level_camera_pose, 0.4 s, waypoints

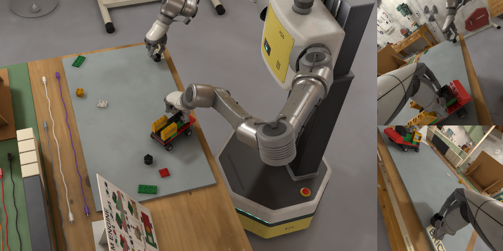R -73 1486 1646, 0 100 0, -66 0 -75, 6, tips 17 36 122, 18 66 124, 7 49 67, -11 46 61. L 19 1421 1254, 0 100 1, 69 0 -72, 13, tips 16 -29 123, 18 -70 124, 7 -47 72, -11 -45 64. Base. Camera 1518, 3 76 65, 100 -4 0
R482871661500600500434500425006t500500500i500500500m500500500r500500500 L505855564500600501569500428013t500500500i500500500m500500500r500500500 B500500500

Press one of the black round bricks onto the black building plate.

R482872662500600500434500425000t500509497i501493498 L505857564500600501569500428011t500497499i500501500m500500504r500501504
